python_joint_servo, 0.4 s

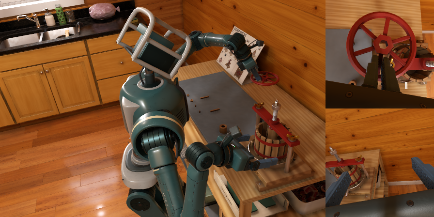R joints 15 44 50 142 -93 95 7, 353 -329 439, 87 39 -31, 41 -91 0, 110. L joints 108 52 -84 113 -99 90 62, 497 214 376, 50 2 -87, 3 -100 0, 8. Torso joints 419. Base. Camera 131 -982 1047, -6 83 -55, 99 0 -10
right.servo_j([0.260, 0.768, 0.874, 2.476, -1.630, 1.662, 0.123])
right.gripper.move(0.110)
left.servo_j([1.887, 0.906, -1.474, 1.966, -1.722, 1.573, 1.083])
left.gripper.move(0.008)
torso.move(0.419)
base.move(0.000, 0.000, 0.000)

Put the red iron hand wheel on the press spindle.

right.servo_j([0.261, 0.769, 0.875, 2.475, -1.627, 1.663, 0.124])
left.servo_j([1.899, 0.690, -1.441, 1.888, -1.689, 1.558, 1.060])
left.gripper.move(0.000)
